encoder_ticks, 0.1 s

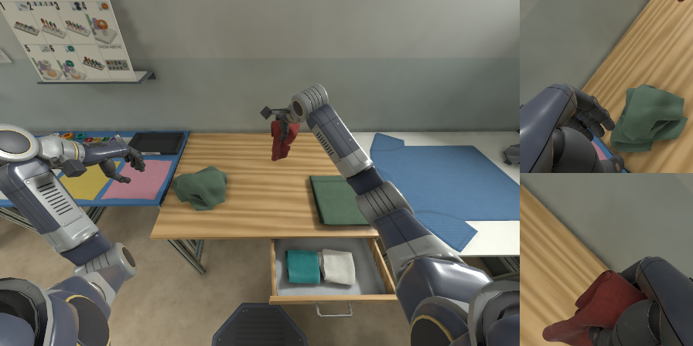R joints 13 66 -46 70 31 -77 21, 672 -77 442, 10 2 -99, 97 21 10, 20, tips 16 28 124, 21 62 126, 4 63 125, -13 58 121, -27 59 109. L joints 44 45 -5 102 47 -115 -32, 461 366 464, 8 -4 -100, -90 42 -9, 30, tips 14 -25 124, 21 -69 125, 4 -69 125, -13 -70 122, -28 -72 109. Torso joints 667. Base. Head 0 49. Camera 113 1 866, 66 0 -75, 0 -100 0
2200,2793,1525,2843,2399,1172,2292,20,16,28,124,21,62,126,4,63,125,-13,58,121,-27,59,109,2552,2557,1992,3205,2581,735,1678,30,14,-25,124,21,-69,125,4,-69,125,-13,-70,122,-28,-72,109,667,0,0,2048,2049,2603

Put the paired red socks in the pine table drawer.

2200,2794,1526,2842,2399,1173,2292,18,15,29,124,21,62,125,4,63,125,-13,58,122,-27,59,109,2552,2557,1991,3205,2580,735,1679,30,15,-24,124,21,-69,125,4,-69,125,-13,-70,122,-28,-72,109,667,-3,-9,2048,2048,2603
